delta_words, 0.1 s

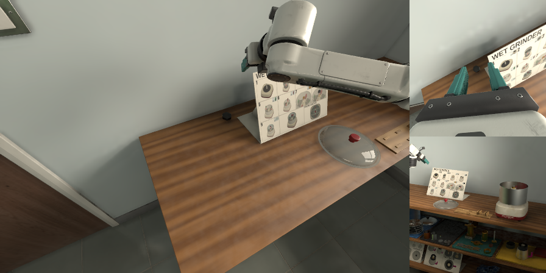R 157 277 548, -7 70 71, 99 0 10, 46. Base. Camera 1401, 0 75 66, 100 0 0

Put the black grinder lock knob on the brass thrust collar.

R right 0 B504509500
